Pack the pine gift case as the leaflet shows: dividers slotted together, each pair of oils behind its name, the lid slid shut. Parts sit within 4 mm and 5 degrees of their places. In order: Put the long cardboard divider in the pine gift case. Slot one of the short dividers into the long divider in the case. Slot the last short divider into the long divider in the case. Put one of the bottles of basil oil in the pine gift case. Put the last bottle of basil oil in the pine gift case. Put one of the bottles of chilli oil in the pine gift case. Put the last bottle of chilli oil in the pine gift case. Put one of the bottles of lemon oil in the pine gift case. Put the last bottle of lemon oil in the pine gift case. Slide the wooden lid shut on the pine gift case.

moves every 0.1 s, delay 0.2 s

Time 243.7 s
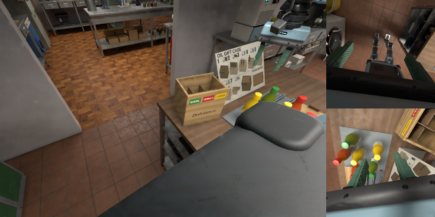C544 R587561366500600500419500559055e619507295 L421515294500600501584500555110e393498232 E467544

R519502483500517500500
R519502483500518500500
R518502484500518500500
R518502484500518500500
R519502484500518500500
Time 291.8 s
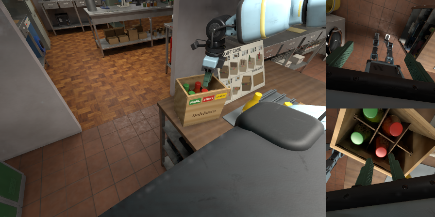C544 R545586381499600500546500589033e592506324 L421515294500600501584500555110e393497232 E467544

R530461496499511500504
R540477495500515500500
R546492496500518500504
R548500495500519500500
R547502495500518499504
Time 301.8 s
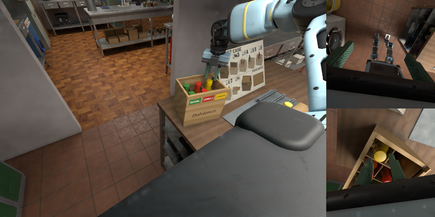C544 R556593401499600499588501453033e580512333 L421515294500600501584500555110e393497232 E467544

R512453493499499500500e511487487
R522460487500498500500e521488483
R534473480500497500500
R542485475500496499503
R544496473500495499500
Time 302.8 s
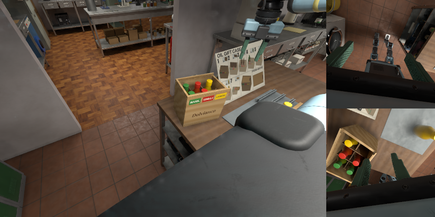C544 R585563384499600499593501463044e607505310 L421515294500600501584499555110e393497232 E467544

R546502472500495499500
R545502472499495500503
R545503472499496500500
R544507473500496499500
R538519477500496499500
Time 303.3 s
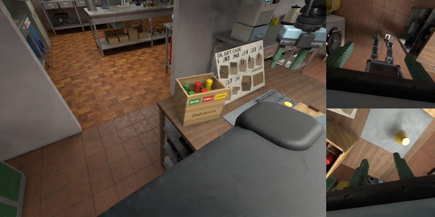C544 R609564370499600500596501472053e621508293 L421515294500600501584499555110e393497232 E467544

R529533482500497499500
R516543491
R506545497499499500505
R501538500
R500526500500500500497
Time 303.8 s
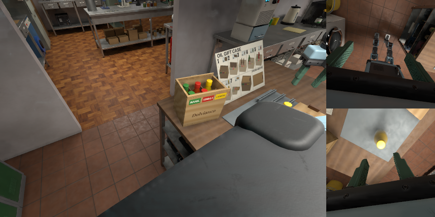C544 R626577359500600500597500477053e626511282 L421515294500600501584499555110e393497232 E467544

R499513500
R499504499
R500500500
hold
hold
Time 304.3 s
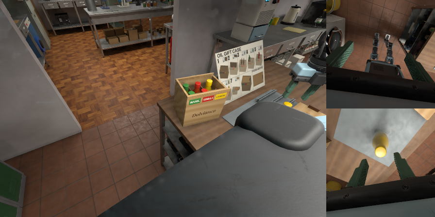C544 R626590359500600500598500478055e627514284 L421515294500600501584500555110e393497232 E467544

R500500500
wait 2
R500510501500500500491
R500520501500500500490
R500524501
R500523501
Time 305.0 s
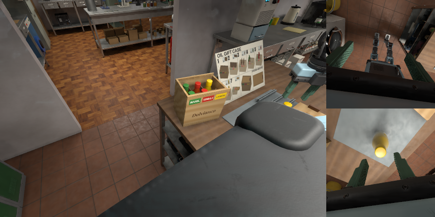C544 R626591359500600500598500478055e627514285 L421515294500600501584500555110e393497232 E467544

R500521500
R500517500
R500510500
R500503500
hold
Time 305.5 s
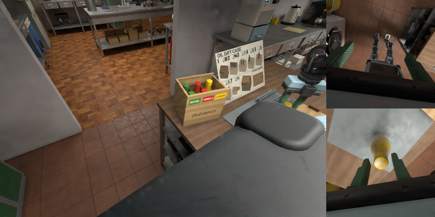C544 R626603359500600500598500478045e627518288 L421515294500600501584500555110e393497232 E467544

R500500500500500500460
R500500500500500500460
R500500500500500500460
hold
hold
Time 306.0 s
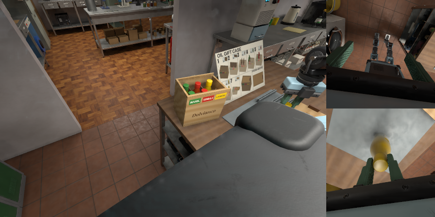C544 R626604359500600500597500478029e627518288 L421515294500600501584500555110e393497232 E467544

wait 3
R500486500
R500471500
R500460500
R499454499
R499448500e498488489
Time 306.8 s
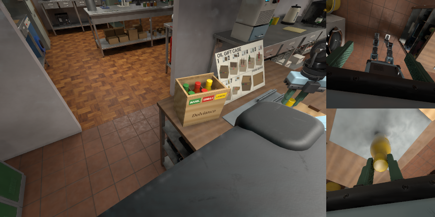C544 R626596359500600499598500478028e627516287 L421515294500600501584500555110e393497232 E467544

R500445500e497489490
R500445500
R497446501501501500500
R487449505501502500500
R476455510501503500500
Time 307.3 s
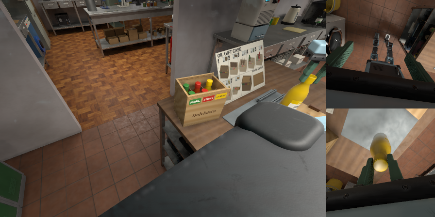C544 R626568359500600499597500478028e625509282 L421515294500600501584500555110e393497232 E467544

R465469516500504499500
R456482520500505500500
R450493521500505500500
R449497522501505500500
R449498521501505500500
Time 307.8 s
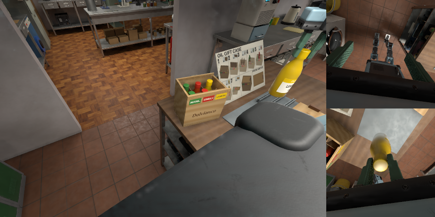C544 R609551366500600499596500471028e619501288 L421515294500600501584500555110e393497232 E467544

R450498521501506500500
R450498522500506500500
R449498522500506501500
R450498521501505501500
R454497520501505500500
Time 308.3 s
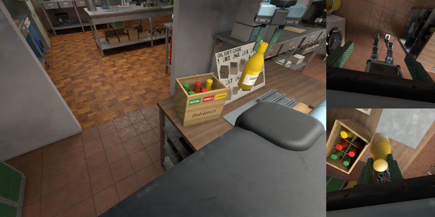C544 R581550378500600499592499461028e606496303 L421515294500600501584500555110e393497232 E467544

R462497516501504500500
R473498512501503500500
R486498506
R496498502500501500500
hold
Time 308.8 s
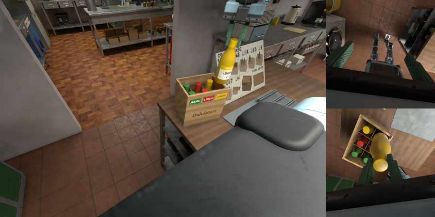C544 R561550386500600500589500454028e590492314 L421515294500600501584500555110e393497232 E467544

hold
hold
hold
R500509499
R500519499
R501525499
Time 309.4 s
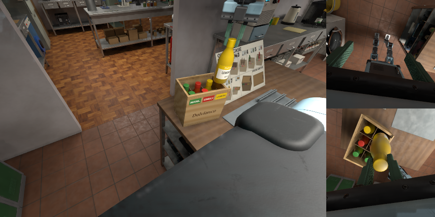C544 R561550386500600500588500453028e589492314 L421515294500600501584500555110e393497232 E467544

R500525499
R500525499
R500525499
R500525500
R500526500
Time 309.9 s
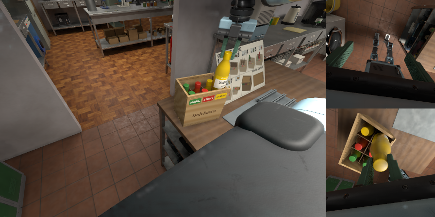C544 R561563386500600500588500453028e591496316 L421515294500600501584500555110e393497232 E467544

R500529500
R500532500
R500537499
R500540499
R500536499499499501500
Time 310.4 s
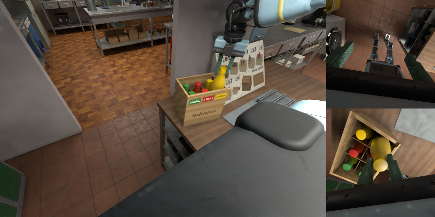C544 R561580386500600500588500453028e592501319 L421515294500600501584500555110e393497232 E467544

R500528500
R500521500500500500500
R500517500
R499515499
R500513499
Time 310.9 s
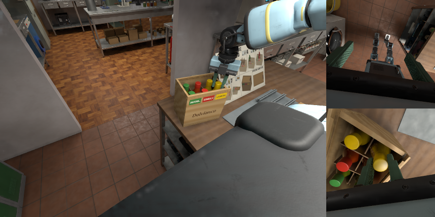C544 R561598386499600499588501453028e592507324 L421515294500600501584500555110e393497232 E467544

R500508500
hold
hold
hold
R500501500500500500514
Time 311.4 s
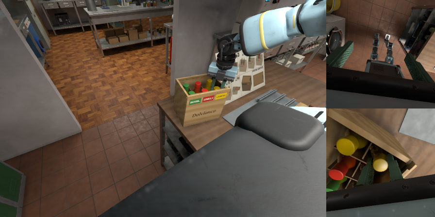C544 R561604386499600499588500453028e591510327 L421515294500600501584500555110e393497232 E467544

R500501500500500500505
hold
R500500500
hold
hold
R500487500
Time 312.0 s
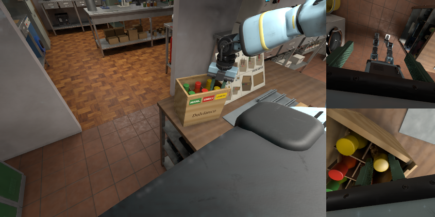C544 R561604386499600499588500453033e591510327 L421515294500600501584500555110e393497232 E467544

R500473500
R500462500
R500457499
R500454499
R500454499500500500504
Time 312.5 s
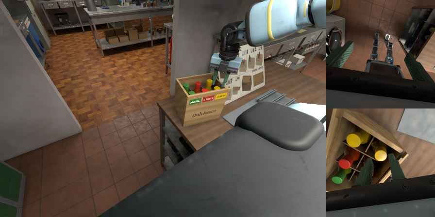C544 R561592386499600500588501453033e592506323 L421515294500600501584500555110e393497232 E467544

R499455494
R499458487500500500512
R499466477e511486479
R499476469499500500506e514488476
R499485472e512491479
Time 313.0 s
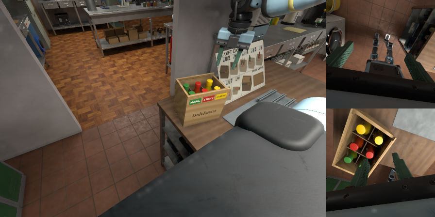C544 R561568382499600500589501453049e594496315 L421515294500600501584500555110e393497232 E467544

R499490480e508493485
R499494490e504496492
Re501499497
hold
R500500500
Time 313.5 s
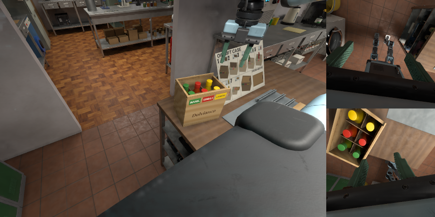C544 R560561371499600499589501454055e599492306 L421515294500600501584499555110e393497232 E467544

hold
B494499504
B483497511
B470494519
R503498496501500500500 B459492525
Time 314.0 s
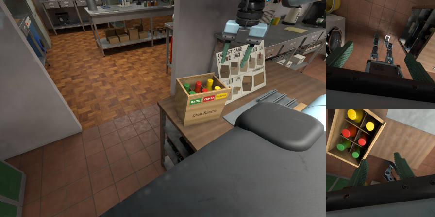C544 R560561371499600499589500454055e600492305 L421515294500600501584500555110e393497232 E467544

B450490531
B443489535
B439488538
B438487539
B439487539
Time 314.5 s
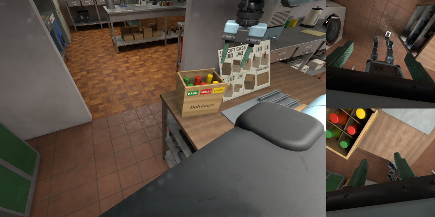C544 R560561371499600499589500454055e598492307 L421515294500600501584499555110e391497236 E467544

B442488537
B447489534
B455491529
B465493522
B476495515
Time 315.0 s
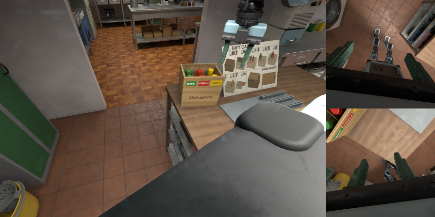C544 R560561371499600500589500454055e598492307 L421515294500600501584499555110e391497235 E467544

B488498508
B496498504
B496495504
B492490508
B487484512
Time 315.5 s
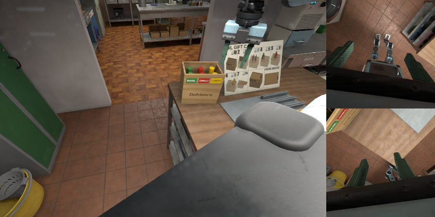C544 R560561371499600500589500454055e599492305 L421515294500600501584499555110e393497232 E467544

B483479516
B479474520
B476471523
B474468526
R501500500 B473466527
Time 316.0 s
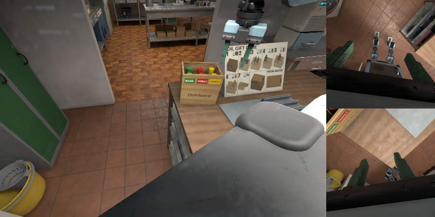C544 R560561371499600500589500454055e598492305 L421515294500600501584499555110e391497233 E467544

B472464528
B471463529
B472463530
B472463529
B473465527
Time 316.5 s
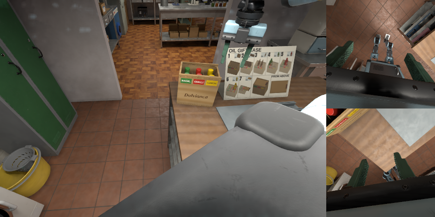C544 R560561371499600500589500454055e597492305 L421515294500600501584499555110e390497233 E467544

B475468525
B477471523
B480474521
B483478517
B487483513
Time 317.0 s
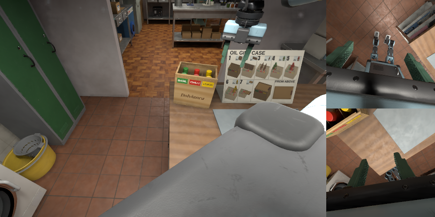C544 R560561371499600500589500454055e597492305 L421515294500600501584500555110e391497233 E467544

B490489509
B495494506
hold
hold
hold
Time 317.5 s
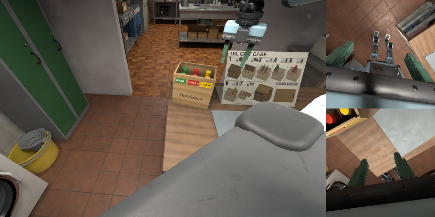C544 R560561371499600500589501454055e598492306 L421515294500600501583500555110e392497232 E467544

hold
hold
hold
hold
hold
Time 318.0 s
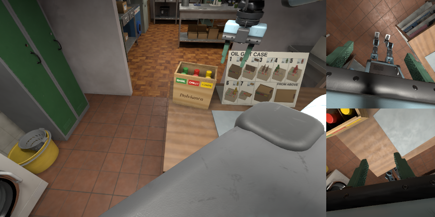C544 R560561371499600500589501454055e599492306 L421515294500600501584500555110e393497232 E467544

R515500495500498500500
R531501489500497500503
R543501485500496500500
R549502483500495500496
R550502482500494500500
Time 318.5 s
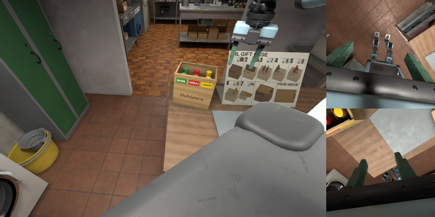C544 R569561368499600500590501456058e604493302 L421515294500600501584499555110e393497232 E467544

R551502482499495499500
R551502482499495499500
R551502481500495499500
R551501481500494500500
R551501482499494500503
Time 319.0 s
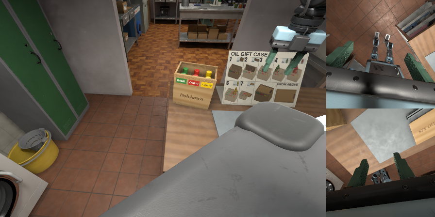C544 R596562359499600500594501466054e618499286 L421515294500600501584499555110e393497232 E467544

R551501482499495499500
R551502482500495499495
R550502482500495499500
R550501482500495499500
R550501482500495500500
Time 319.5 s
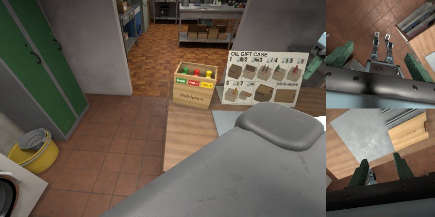C544 R624563349499600500597501476052e624502272 L421515294500600501584499555110e393497232 E467544

R550502482500495500500
R550502482500494499500
R550502482499494499503
R550505482499495500500
R548510483500495500497
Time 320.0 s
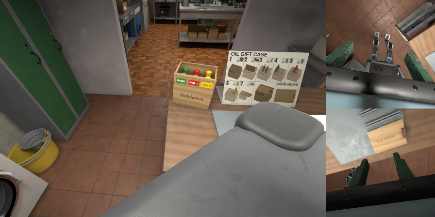C544 R652564339500600500599500486052e627507266 L421515294500600501584499555110e393497232 E467544

R543521485500495499500
R538531487500496499500
R527542491
R516549495500498499500
R507552499
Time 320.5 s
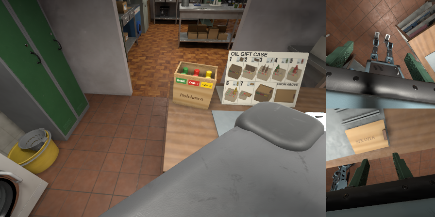C544 R676575331500600500600500495050e631516267 L421515294500600501584499555110e393497232 E467544

R502553500e506523502
R500553500e506523503
R500553500500500500500e504522506
R500551500e503521508
R500548500
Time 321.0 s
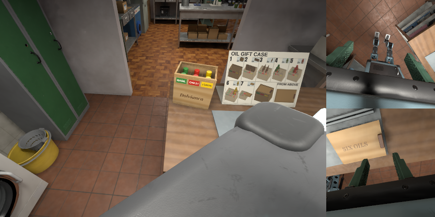C544 R679604330500600500600500496050e635528269 L421515294500600501584499555110e393497232 E467544

R500539500
R499528500
R500514500
hold
R500500500
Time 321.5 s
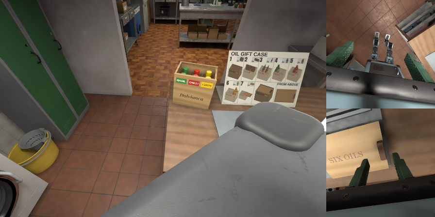C544 R678625330500600500600500496050e636538274 L421515294500600501584500555110e393497231 E467544

hold
R500501500500500500483
R501508500
R502517500500500500483
R502521501
R501520501
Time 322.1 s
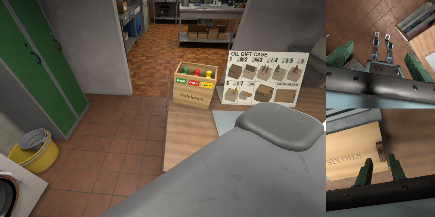C544 R679628330500600500600500496032e636539275 L421515294500600501584500555110e393497232 E467544

R500518500
R499516500
R500509500
R500503500
hold
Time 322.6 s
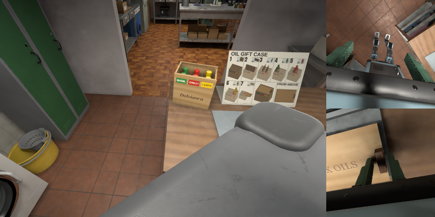C544 R679637330500600500600500496032e635545279 L421515294500600501584500555110e393497232 E467544

R500500500500500500468
hold
hold
hold
hold
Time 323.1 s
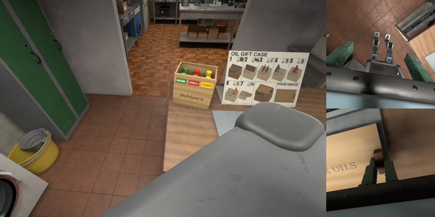C544 R679638330500600500600500496016e635545279 L421515294500600501584500555110e393497232 E467544

hold
R500487500
R500473500e502487489
R500464499e502484486
R500459499
R500454499
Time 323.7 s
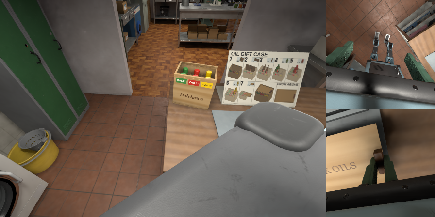C544 R679630331500600500600500496015e635542277 L421515294500600501584500555110e393497232 E467544

R500450500
R499448501
R497449504e497481493
R490454511500501501500
R482461519500502501500
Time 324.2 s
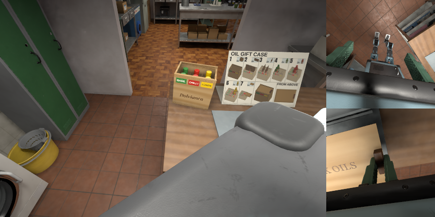C544 R679604331501600500600499496015e635530271 L421515294500600501584500555110e393497232 E467544

R474474528500503500500
R469487535500504500500
R466496539500505500500
R465500539500505500500e496504524
R465501538500504500500e496507524
